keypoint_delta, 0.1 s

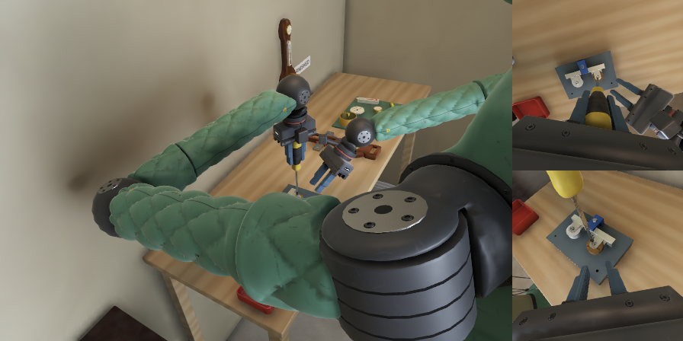R 112 776 905, -64 74 -20, -29 0 96, 30. L 49 650 886, -1 100 0, 89 1 46, 29. Camera 848, -6 61 79, 99 10 0

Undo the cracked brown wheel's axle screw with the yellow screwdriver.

R500500500 L500500500478499479524500523
